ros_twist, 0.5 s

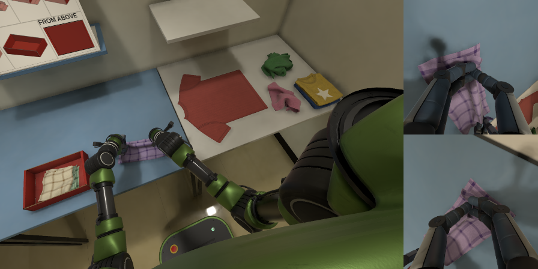R 572 -37 38, 41 -8 -91, -78 -56 -30, 0, tips 0 -7 145, 12 4 147, -12 3 146. L 612 138 39, 41 -9 -91, 77 -50 40, 0, tips 0 7 144, 12 1 145, -12 0 145. Base. Camera 94 -27 842, 46 -21 -86, -41 -91 0

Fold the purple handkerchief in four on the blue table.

right_twist: {linear: {x: -0.007, y: 0.001, z: -0.019}, angular: {x: 0.05, y: 0.25, z: 0.00}}
right_gripper: {position: 0.000}
right_thumb: {thumb_x: 0.000, thumb_y: 0.000, thumb_z: 0.000}
right_index: {index_x: 0.000, index_y: 0.000, index_z: 0.000}
right_middle: {middle_x: 0.000, middle_y: 0.000, middle_z: 0.000}
left_twist: {linear: {x: 0.000, y: 0.000, z: -0.020}, angular: {x: 0.04, y: 0.25, z: 0.00}}
left_gripper: {position: 0.000}
left_thumb: {thumb_x: 0.000, thumb_y: 0.000, thumb_z: 0.000}
left_index: {index_x: 0.000, index_y: 0.000, index_z: 0.000}
left_middle: {middle_x: 0.000, middle_y: 0.000, middle_z: 0.000}
cmd_vel: {linear: {x: 0.000, y: 0.000}, angular: {z: 0.000}}
